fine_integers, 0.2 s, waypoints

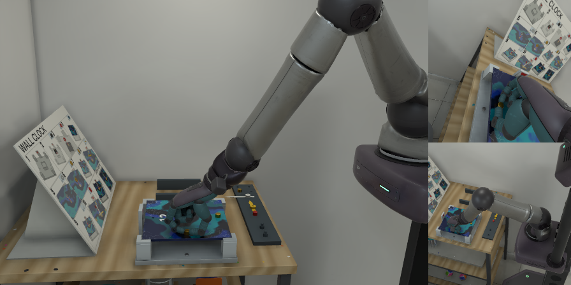R 555 -8 892, 2 0 -100, 94 -35 1, 3, tips 18 33 106, 19 58 107, 7 45 63, -10 43 56, -22 41 51. Base. Camera 599 789 1352, -12 -95 -28, -99 11 4
55505,-763,89155,25723,17930,222,290,1765,3335,10560,1852,5791,10663,678,4461,6321,-1009,4323,5621,-2183,4147,5128,0,0,0

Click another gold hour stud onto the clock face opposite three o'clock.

55443,-770,89213,25857,17833,11,0,1865,4536,10060,2052,4591,10163,676,4462,6457,-1073,4246,5677,-2144,4147,5126,-8,-17,-1
